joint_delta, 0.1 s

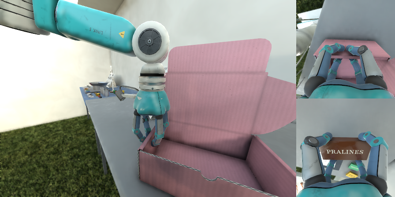R joints 57 89 -47 114 -81 90 -74, 398 -404 139, -2 3 -100, 40 -92 -4, 78, tips 0 -47 123, 45 0 123, 0 44 123, -42 0 123. L joints 98 34 -91 106 -85 73 124, 388 48 63, -1 0 -100, 83 56 -1, 11, tips 0 11 123, 12 0 122, 0 -13 123, -14 0 123. Torso joints 364. Base. Head 10 14. Camera 170 16 225, 95 17 -25, 18 -98 0

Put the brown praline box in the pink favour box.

R500500500503501499503485t500510499i484500498m500486498r515500497 L500499500499501501499489t500490495i488500493m499514493r512500494 B500500500
